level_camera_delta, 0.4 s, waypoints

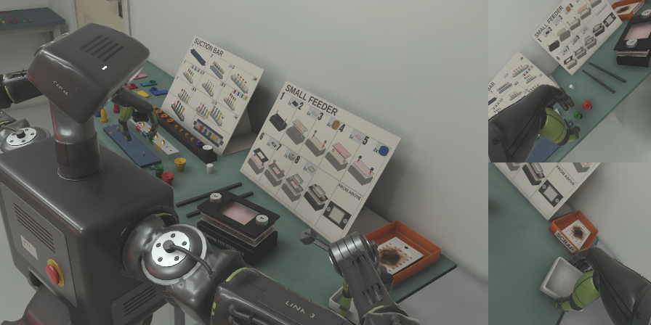R 267 738 727, 0 100 1, 66 -1 75, 71, tips 16 1 125, 21 87 126, 4 88 125, -13 87 122, -27 83 110. L -249 598 1153, 0 100 0, -92 0 -39, 40, tips 15 -19 124, 24 -74 125, 7 -74 125, -10 -40 66, -21 -39 60. Base. Camera 1563, 2 50 87, 100 -5 0

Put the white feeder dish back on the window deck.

R500492500501499500485t500517500i500490500m500496500r500497500l500502499 L499499499500499500499t500500500i500500500m500500500r500500500l500500500 B500500500
